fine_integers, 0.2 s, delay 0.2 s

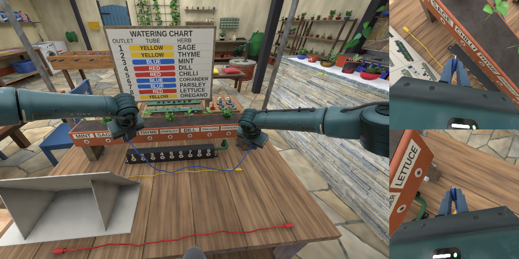R 628 -263 132, 35 -36 -87, -72 -70 0, 13. L 596 268 203, 38 33 -86, 64 -76 -1, 13. Base. Head 0 35. Camera 117 0 584, 82 0 -58, 0 -100 0
62800,-26253,13215,26257,-11070,7031,1327,59633,26825,20282,-26913,-9796,-7291,1327,0,0,0,-18,6176

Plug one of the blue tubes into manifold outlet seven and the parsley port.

59643,-15340,15373,28496,-6437,7733,0,59767,25416,21722,-28631,-5959,-7791,17,4,2,1,-27,6174
